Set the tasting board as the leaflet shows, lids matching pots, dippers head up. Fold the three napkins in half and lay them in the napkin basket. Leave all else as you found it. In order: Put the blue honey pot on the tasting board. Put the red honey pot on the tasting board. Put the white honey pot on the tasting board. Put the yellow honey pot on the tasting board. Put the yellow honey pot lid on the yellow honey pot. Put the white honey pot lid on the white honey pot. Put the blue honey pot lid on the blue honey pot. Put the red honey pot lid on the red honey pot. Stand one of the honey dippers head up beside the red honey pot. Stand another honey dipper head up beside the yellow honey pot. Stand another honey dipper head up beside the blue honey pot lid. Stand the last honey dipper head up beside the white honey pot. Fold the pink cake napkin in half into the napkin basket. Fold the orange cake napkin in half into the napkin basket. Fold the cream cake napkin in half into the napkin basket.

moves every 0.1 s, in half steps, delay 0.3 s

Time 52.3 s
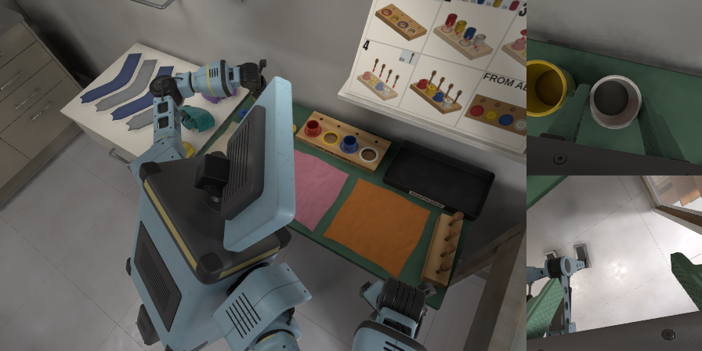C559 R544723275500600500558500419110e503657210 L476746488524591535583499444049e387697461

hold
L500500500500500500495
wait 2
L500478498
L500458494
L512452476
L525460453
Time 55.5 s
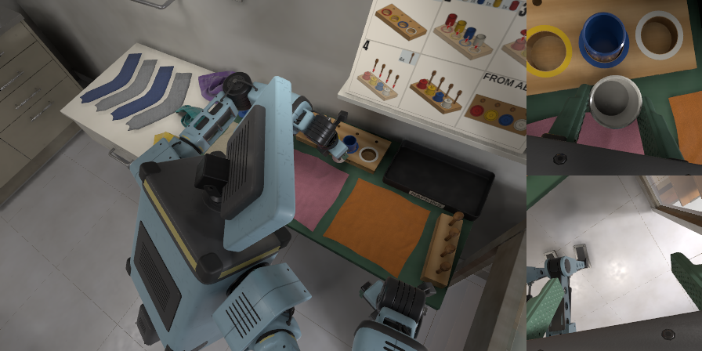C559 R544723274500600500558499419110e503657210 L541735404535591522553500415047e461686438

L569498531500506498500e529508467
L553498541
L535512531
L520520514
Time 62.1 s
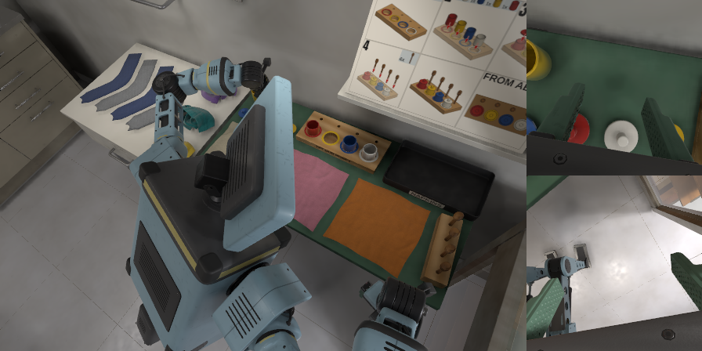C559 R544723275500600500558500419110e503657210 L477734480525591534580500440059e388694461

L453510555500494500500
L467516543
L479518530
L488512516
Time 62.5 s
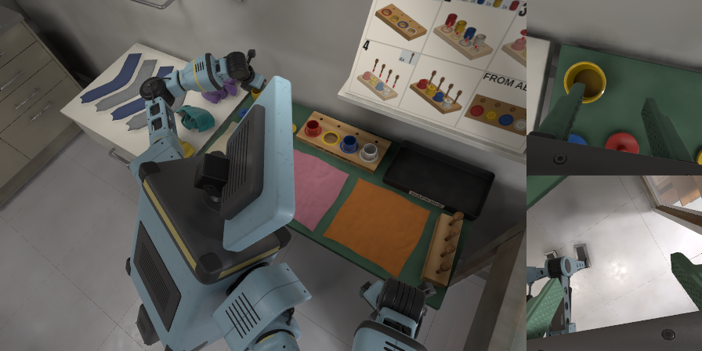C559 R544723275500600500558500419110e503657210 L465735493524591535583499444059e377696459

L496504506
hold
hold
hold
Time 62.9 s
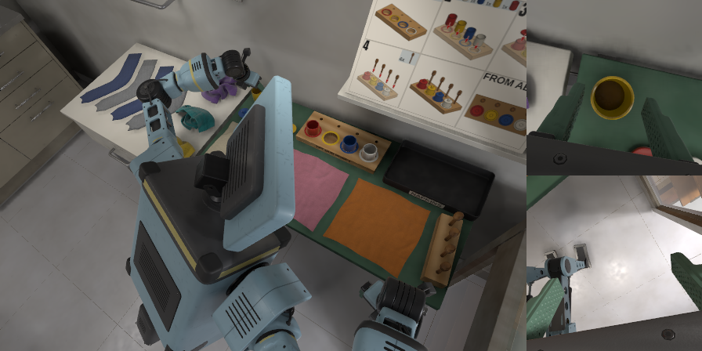C559 R544723275500600500558500419110e503657210 L462738498524591535583500444059e375697458

hold
L500516500
L500530502
L500538502e498500500
L500534502
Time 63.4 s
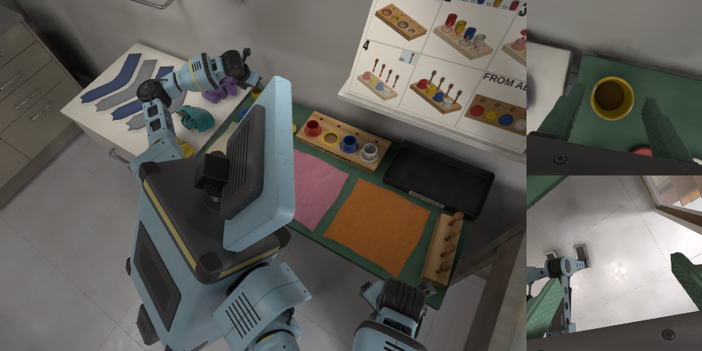C559 R544723275500600500558500419110e503657210 L462739497524591535583500444059e375697458

L500520502
hold
hold
L500500500500500500495
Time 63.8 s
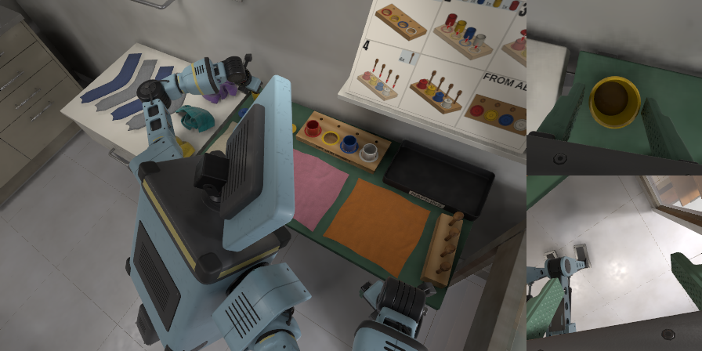C559 R544723275500600500558500419110e504657210 L462746498524591535583500444059e375698458

hold
L500500500500500500495
L500500500500500500495
L500500500500500500495
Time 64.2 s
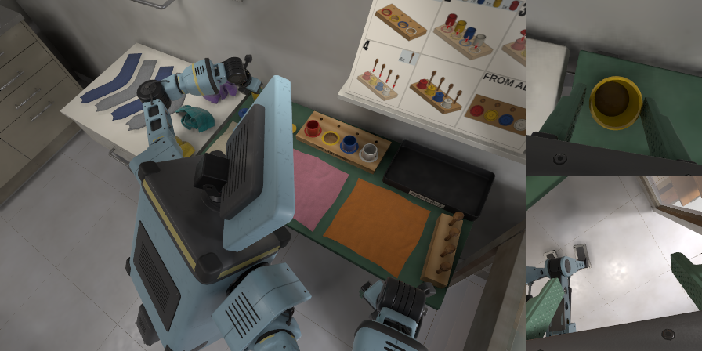C559 R544723275500600500558500419110e504657210 L462746498524591535583500444054e375698458

L500500500500500500495
hold
hold
L500500500500500500495
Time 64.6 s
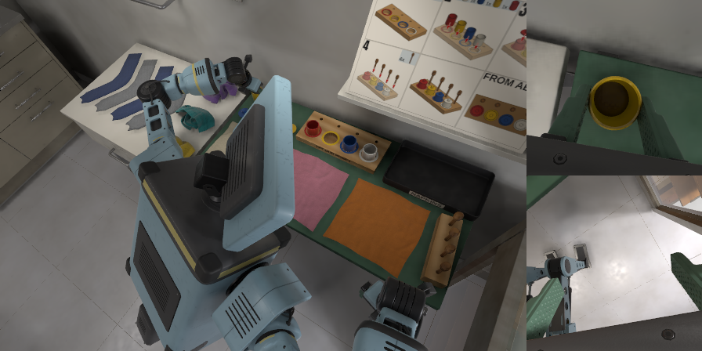C559 R544723275500600500558500419110e504657210 L462746498524591535583500444047e375698458

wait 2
L502480498
L504464490
L515458472
L529464451
L537470439
Re498500500 L541476435e532486509
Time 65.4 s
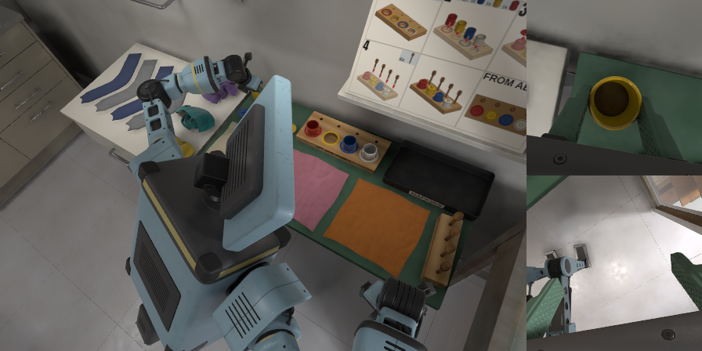C559 R544723275500600500558500419110e504657210 L462741496524591535583500444047e376697459

L541484433500502500500e534484511
L541492429500506500500
L541498427500508500500
L541498427500508500500
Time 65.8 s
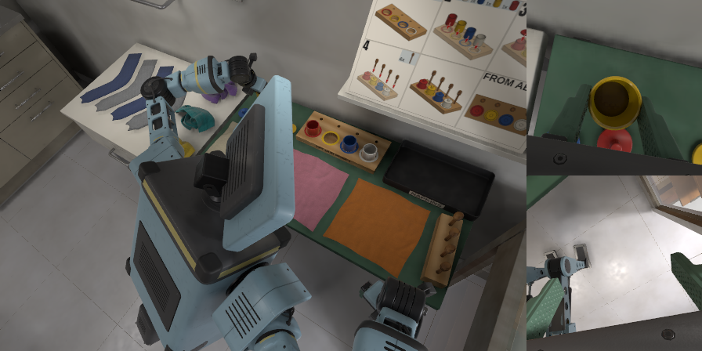C559 R544724275500600500558499419110e503657210 L471735483524591535583500444047e383694460

L541500427500506500500
L541502429500506500500
L541500429500508500500e554488505
L541500429500508500500e556486503
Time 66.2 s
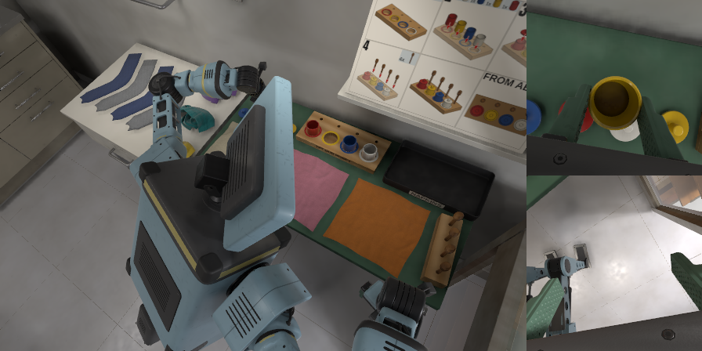C559 R544723275500600500558499419110e503657210 L479734468525591534580500440047e392693462

L541500427500508500500e560488501
L541500427500506500500e564490499
L543498429500508500500e568490495
L547500431498508500500e568490493
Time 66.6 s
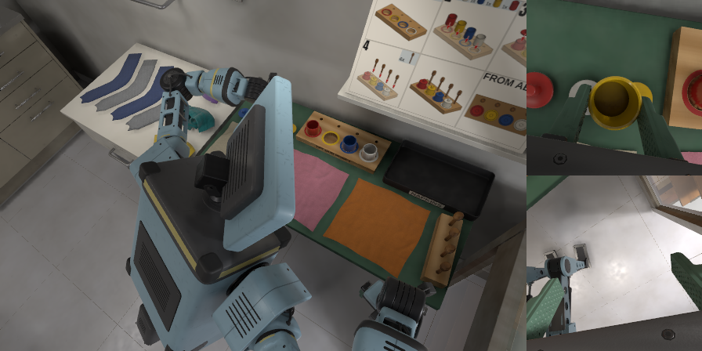C559 R544724275500600500558499419110e503657210 L488735452527591533577500436047e404691463

L549502433498508500500
L553502437500510500500
L557502443500510500500
L561502451500508500500
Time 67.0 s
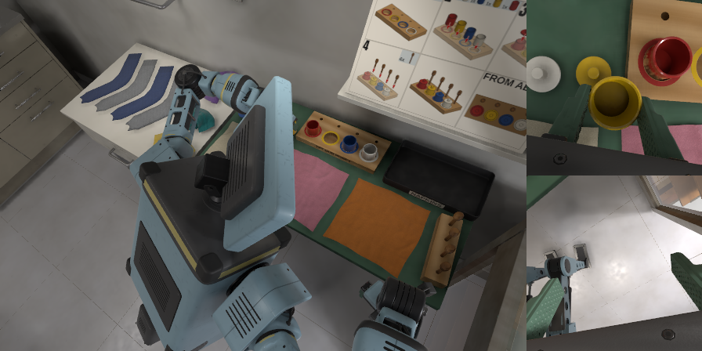C559 R544723275500600500558499419110e503657210 L498735437529591531573500432047e419689461

L569500459500508498500e571496473
L573500468500510498500e565492471
L576500490
L572500515
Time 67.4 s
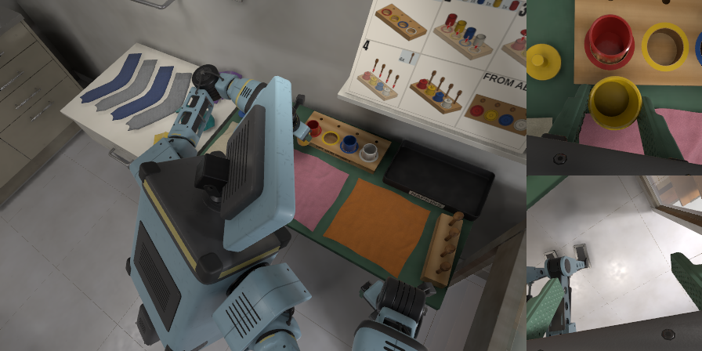C559 R544723275500600499558499419110e503657210 L510735425530591529568500427047e435688456

L561502533
L543506541
L527512535
L514516522
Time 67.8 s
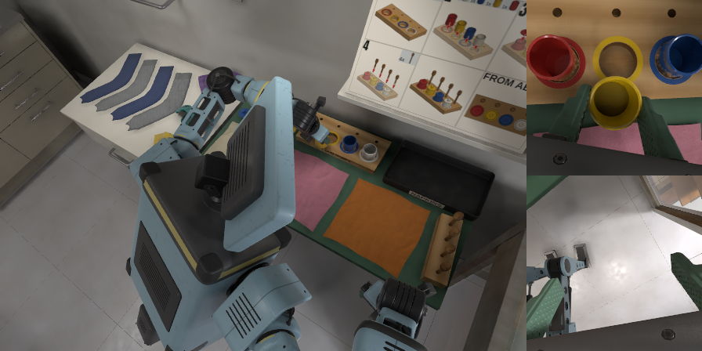C559 R544723275500600500558499419110e503657210 L526735425532591527566500425047e445689451

L506512510
hold
hold
hold
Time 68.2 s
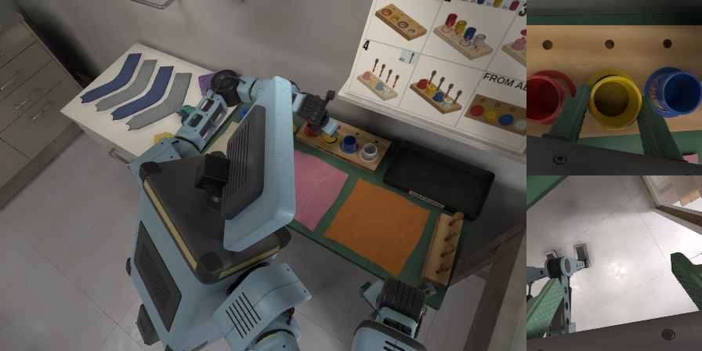C559 R544723275500600500558499419110e503657210 L531738431532591527566500425047e446691451

L500502500
L502506498
L502510498
L502510500
L500512500
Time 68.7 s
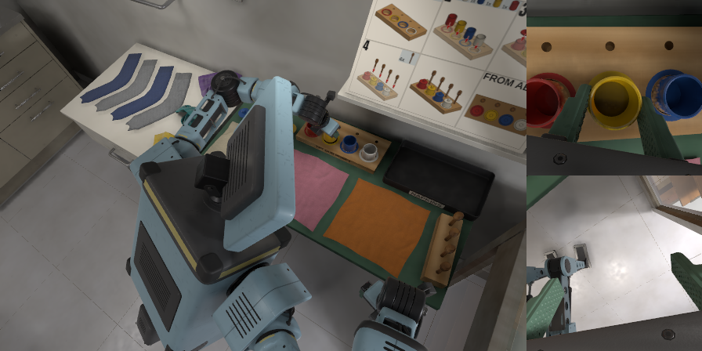C559 R544723275500600500558500419110e503657210 L532739431532591528566500425047e446691451

L498512500e500500500
L498510500e500500500
L500510500
L500512500
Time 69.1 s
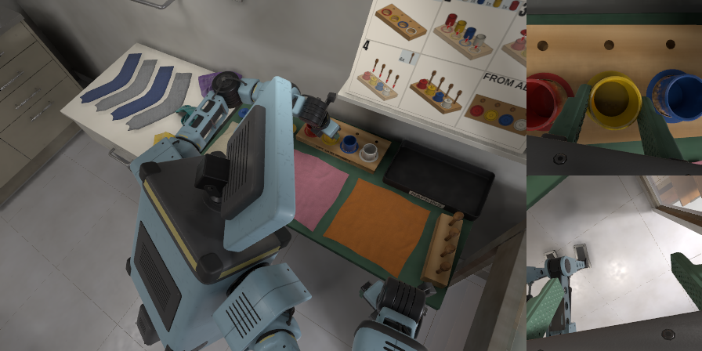C559 R544723275500600500558500419110e503657210 L532741431532591528566500425047e446692451

L500512500
L500508500
hold
L500500500
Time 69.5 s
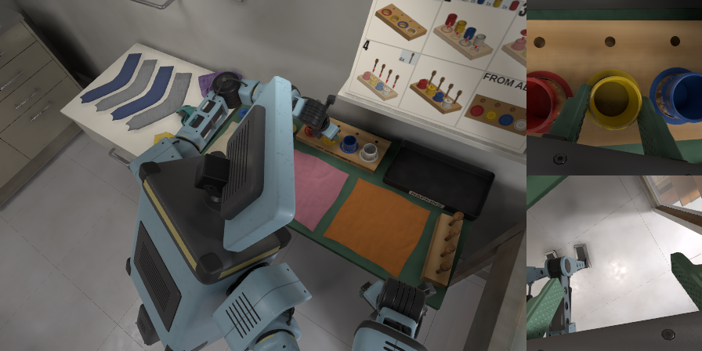C559 R544724275500600500558500419110e503657210 L532744431532591528566500425047e446693451

hold
hold
hold
hold
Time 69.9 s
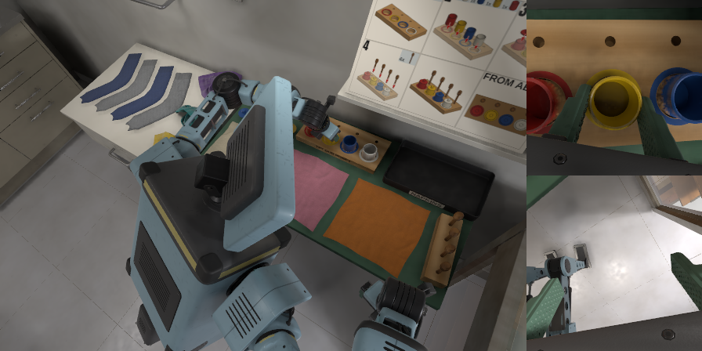C559 R544723275500600500558500419110e503657210 L532744431532591528566500425047e446693451

hold
L500500500500500500512
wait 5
L500494500
L500482500
L500468500
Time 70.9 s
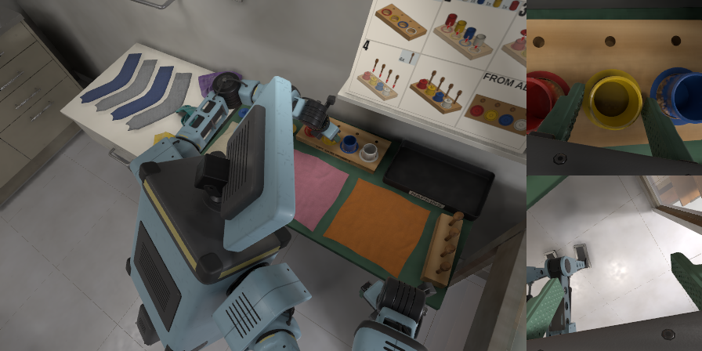C559 R544723275500600500558500419110e503657210 L532744431532591528566500425059e446693451

L500460498
L500466498
hold
hold
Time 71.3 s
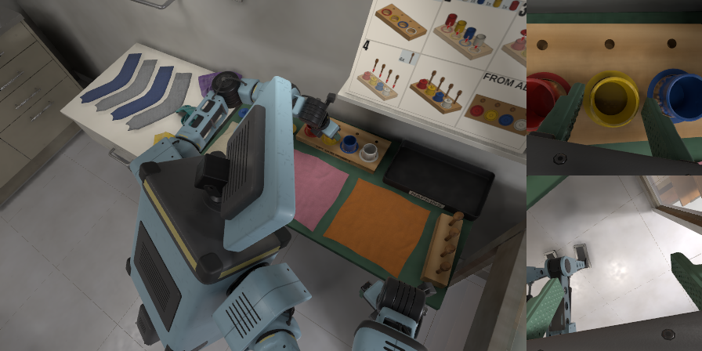C559 R544723275500600500558500419110e503657210 L532739431532591528566500425059e446691451

hold
L500500500
L496500502500500500497
L482498510500498500500
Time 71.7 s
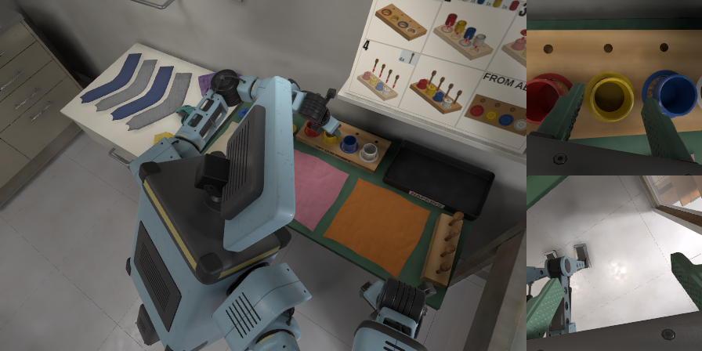C559 R544723275500600500558500419110e503657210 L532736431532591528566500425059e446690451

L464496519500494500495
L445494529500490500500
L429494535500488500495e437492529
L421500538500484500500
L421508536500482500495
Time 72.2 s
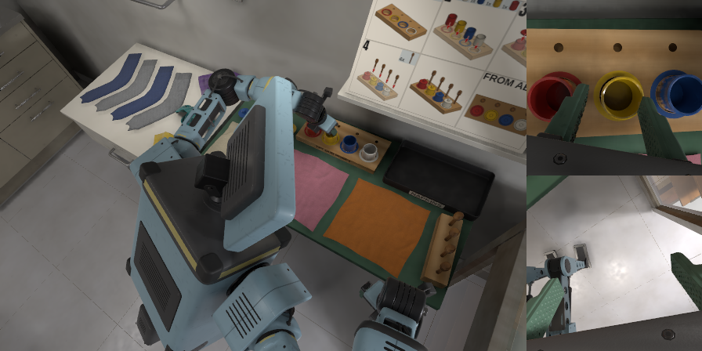C559 R544724275500600500558500419110e503657210 L527735434531591529568500426051e440690454

L421512534500480502500
L423516534500480502495
L433520529500484500500
L445526527500488500500e444508511
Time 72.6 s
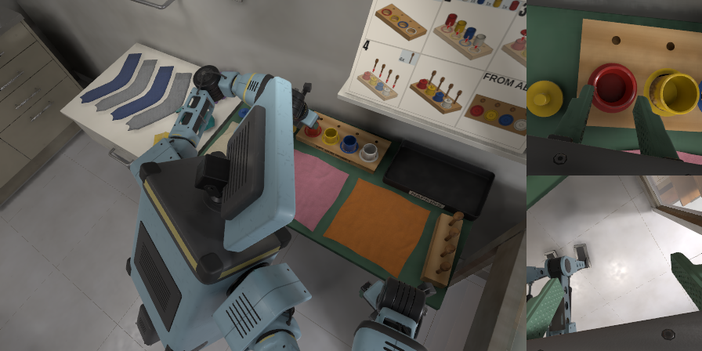C559 R544723275500600500558500419110e503657210 L508736442527590533577500437041e425691460

L460526521
L476524514
L490516506
L496504504500500500497
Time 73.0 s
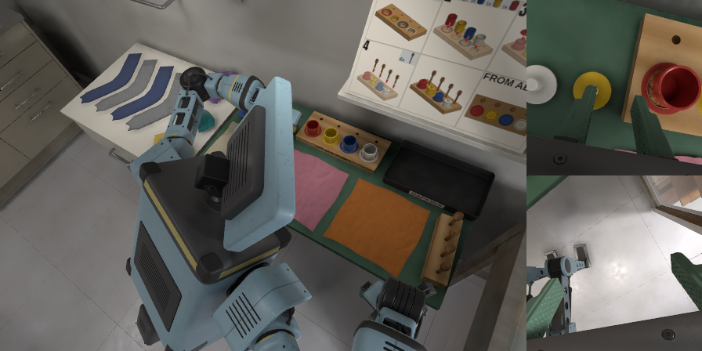C559 R544723275500600500558500419110e503657210 L496740448524590535583500444036e413693462

hold
L500500500
hold
hold
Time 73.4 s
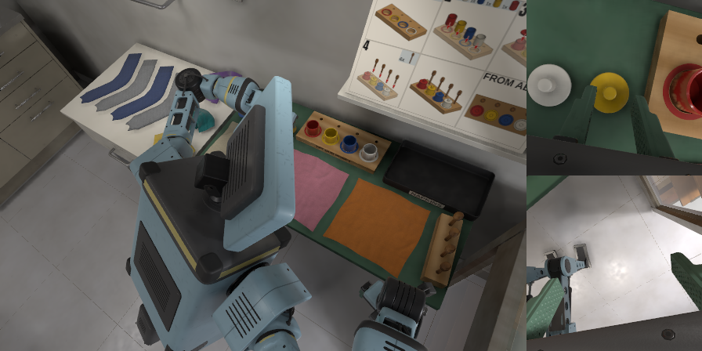C559 R544724275500600500558500419110e503657210 L494743449524590535583500444033e411694463

hold
L500514504
L502530508
L502540510
L502536506
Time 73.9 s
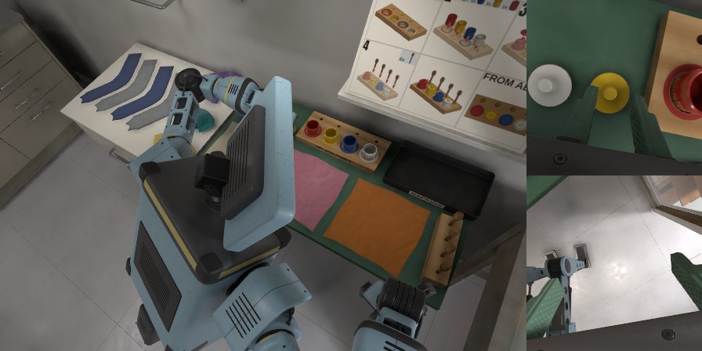C559 R544723275500600500558500419110e503657210 L494744449524590535583500444033e411694463

L500522502
hold
hold
L500500500500500500495
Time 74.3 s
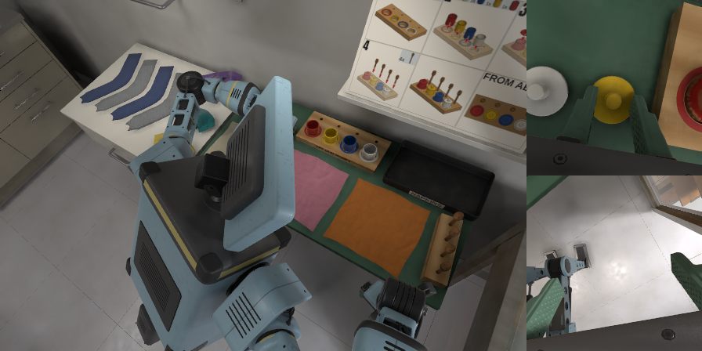C559 R544723275500600500558500419110e503657210 L494751451524590535583500444033e411698463

hold
L500500500500500500495
L500500500500500500495
hold
L500500500500500500495
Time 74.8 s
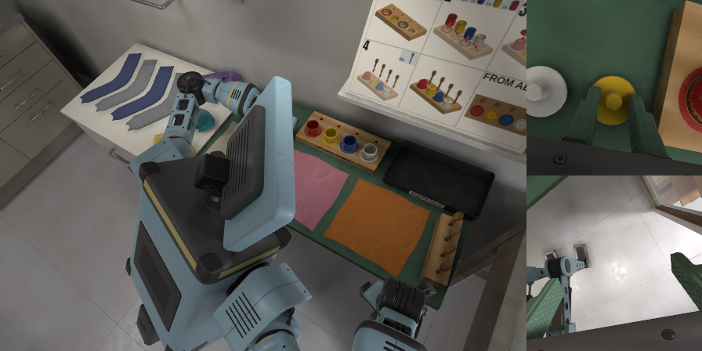C559 R544723275500600500558500419110e503657210 L494751451524590535583500444027e411698463

hold
L500500500500500500495
hold
L500500500500500500495
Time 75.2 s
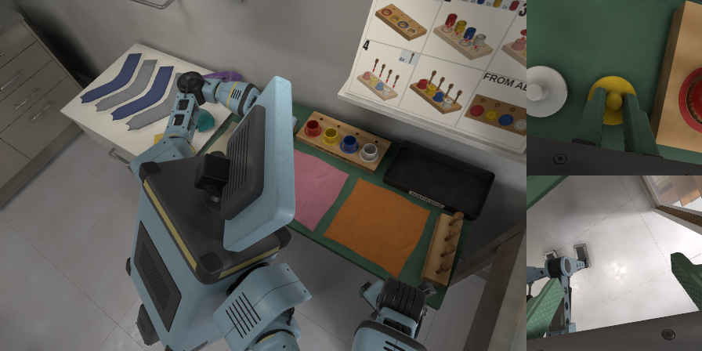C559 R544723275500600500558500419110e503657210 L494751451524590535583500444018e411698463

hold
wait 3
L500482498
L502462496
L510442492e512472498
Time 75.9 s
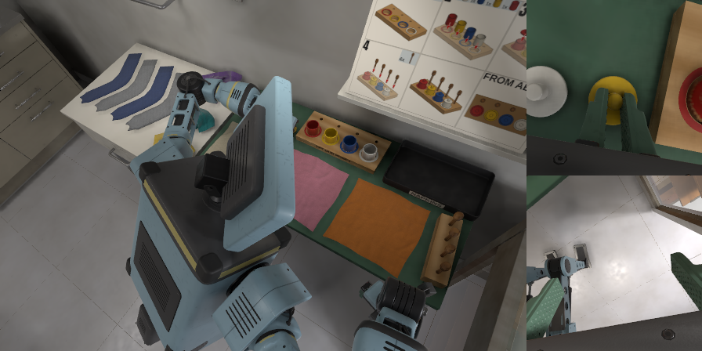C559 R544723275500600500558500419110e503657210 L494751451524590535583500444014e411698463

L518434490e522466496
L530436483500502502500e534466493
L542448479500506502500
L555464475500512500500
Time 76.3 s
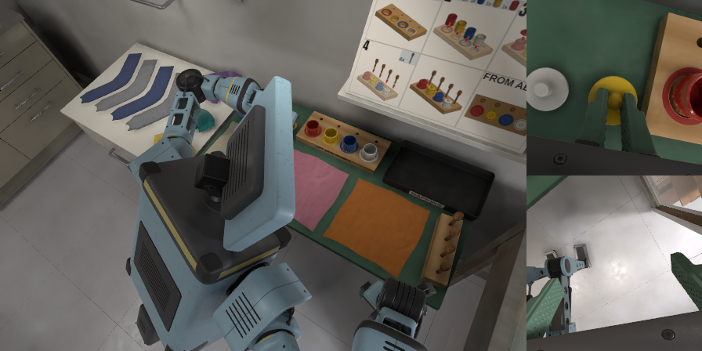C559 R544723275500600500558500419110e503657210 L497738449524590535583500444014e414693462

L563482471500516500500
L569492467500518500500
L569498463500520498500e558492481
L569500463500520498500
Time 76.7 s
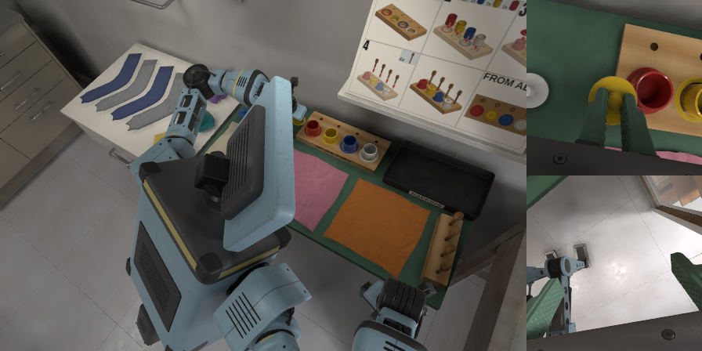C559 R544723275500600500558499419110e503657210 L509732443526591533577501436014e425689460

L567500463500518500500
L561504467500514500500
L553506473500508498500
L540508481500504498500
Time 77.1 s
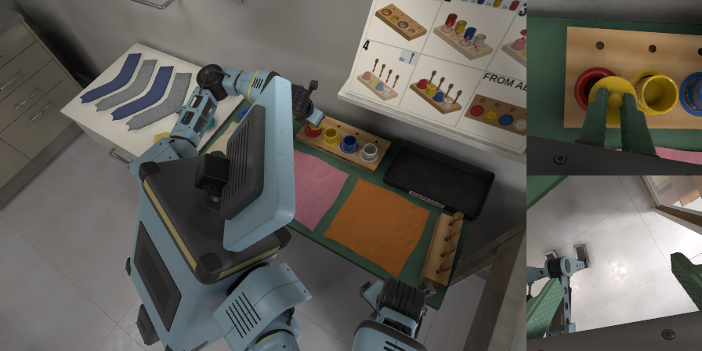C559 R544723275500600500558499419110e503657210 L522732436530591529569500427014e438688455

L530506485
L516504492
hold
hold
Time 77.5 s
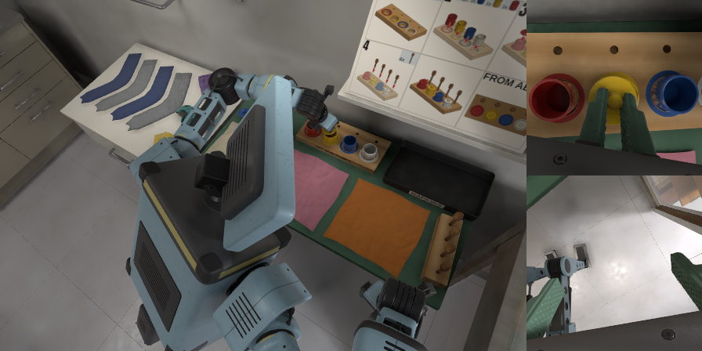C559 R544723275500600500558499419110e503657210 L531733432532591528565500424014e446689451

hold
L498502500
L498504500
L498506502
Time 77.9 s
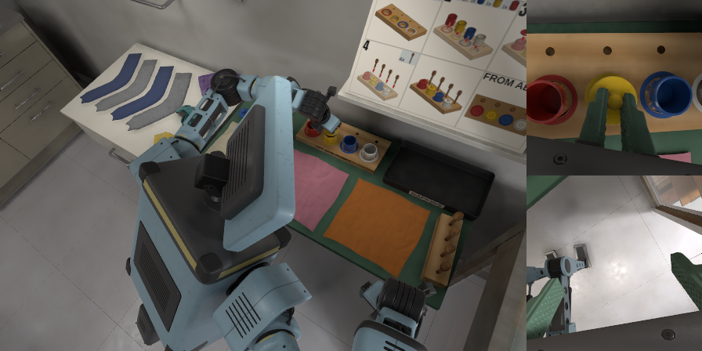C559 R544723275500600500558500419110e503657210 L532733431532591528565500424014e446689450

L500508502
L500508500
L500508500
L500508500
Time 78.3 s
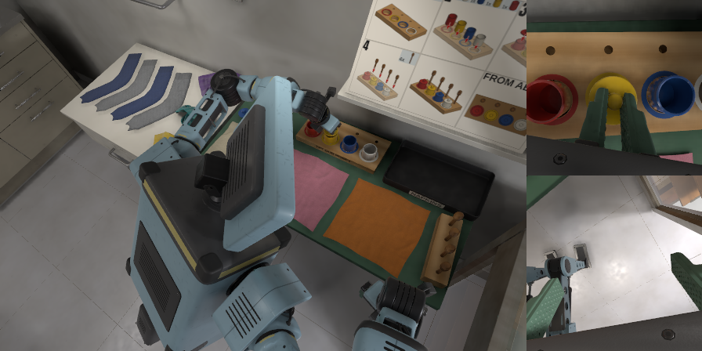C559 R544723275500600500558500419110e503657210 L532735431532591528566500424014e446690451

L500508500
L500506500
L500506500
L500508500
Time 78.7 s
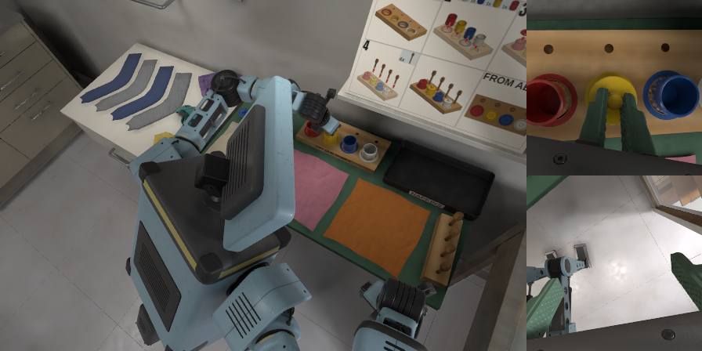C559 R544723275500600500558500419110e503657210 L532736431532591528566500424014e446691451

L500508500
L500510500
L500500500500500500500
hold
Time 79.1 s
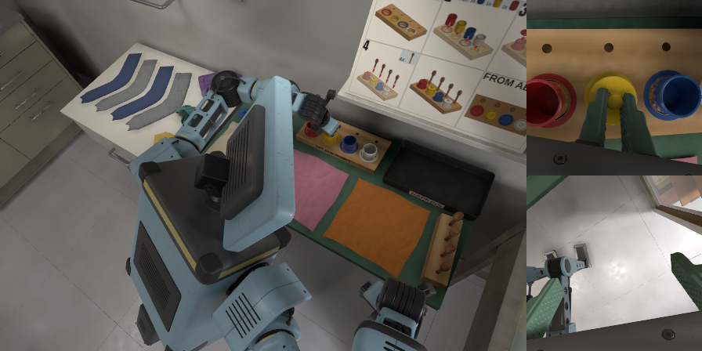C559 R544723274500600500558500419110e503657210 L532737431533590528566500424014e446691451

hold
hold
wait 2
L500500500500500502520
hold
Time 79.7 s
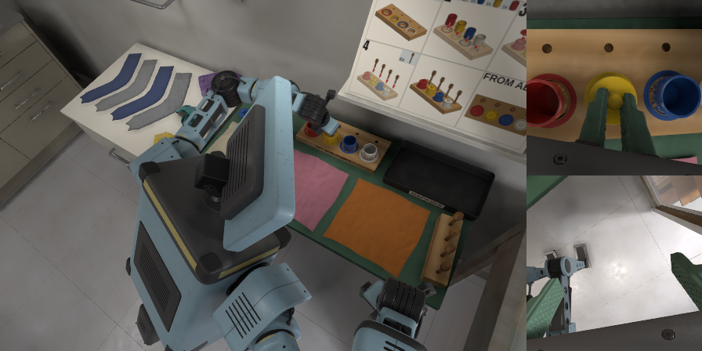C559 R544723275500600500558500419110e503657210 L532737431533590528566499424014e446691451

hold
hold
hold
L494496496
L488488490
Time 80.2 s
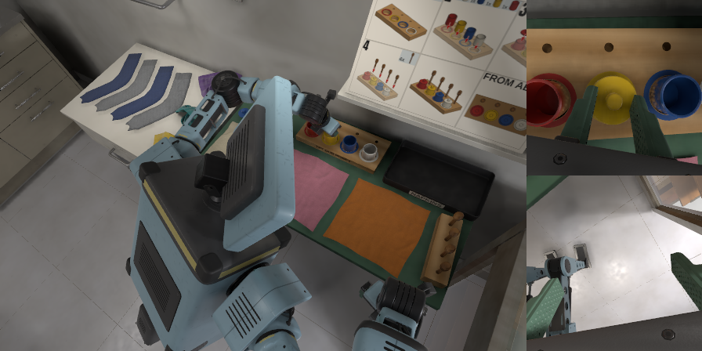C559 R544723275500600500558500419110e503657210 L532737431532591528566500424034e446691451

L478482480
L469480473
L476486478
hold
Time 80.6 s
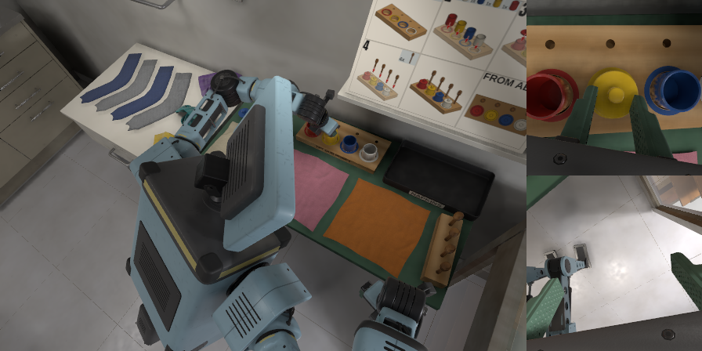C559 R544723275500600500558500419110e503657210 L529735429532591528566500424034e445690451

hold
hold
L478502508500496500500
L454502517500492500500
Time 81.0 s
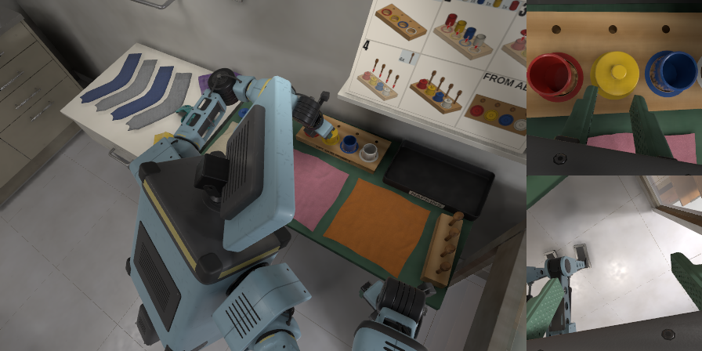C559 R544723275500600500558500419110e503657210 L526733426532591528566500425034e444689452

L431500525500488500500e443494527
L415502532500484500500
L411506542500484500500
L417512552498486500500
